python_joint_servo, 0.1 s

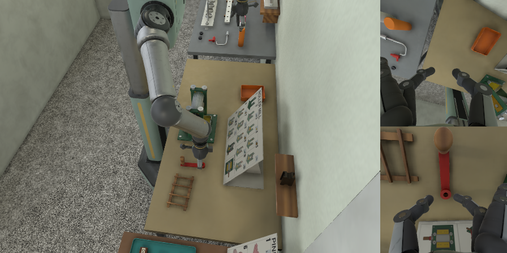R joints 61 71 -125 107 -30 -24 22, 265 -402 51, 0 0 -100, -6 100 0, 40, tips 0 -30 145, 23 102 129, 0 27 146, -23 100 131. L joints 116 71 -129 125 -74 -1 -111, 391 365 324, 0 -1 -100, 32 -95 0, 34, tips 0 27 145, 23 -103 129, 0 -25 147, -23 -101 131. Torso joints 916. Base. Camera 388 -1138 1277, -13 61 -78, 99 16 -5
right.servo_j([1.059, 1.232, -2.173, 1.867, -0.529, -0.423, 0.389])
right.gripper.move(0.040)
right.move_thumb(0.000, -0.030, 0.145)
right.move_index(0.023, 0.102, 0.129)
right.move_middle(0.000, 0.027, 0.146)
right.move_ring(-0.023, 0.100, 0.131)
left.servo_j([2.032, 1.247, -2.257, 2.185, -1.285, -0.017, -1.931])
left.gripper.move(0.034)
left.move_thumb(0.000, 0.027, 0.145)
left.move_index(0.023, -0.103, 0.129)
left.move_middle(0.000, -0.025, 0.147)
left.move_ring(-0.023, -0.101, 0.131)
torso.move(0.916)
base.move(0.000, 0.000, 0.000)

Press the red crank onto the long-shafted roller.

right.move_middle(0.000, 0.027, 0.147)
right.move_ring(-0.023, 0.103, 0.128)
left.move_thumb(0.000, 0.028, 0.144)
left.move_ring(-0.023, -0.103, 0.129)
